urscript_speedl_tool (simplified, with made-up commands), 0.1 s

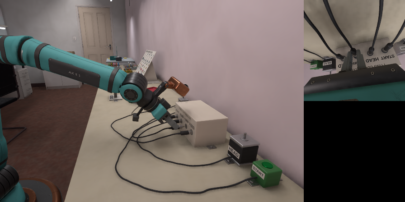R 86 309 622, 67 73 15, -21 0 98, 14. Camera 369, 0 32 95, 100 1 0

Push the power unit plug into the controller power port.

speedl(in_tool([-0.030, -0.001, 0.028, 0.00, 0.00, 0.00]), a=5)
rq_move(255)
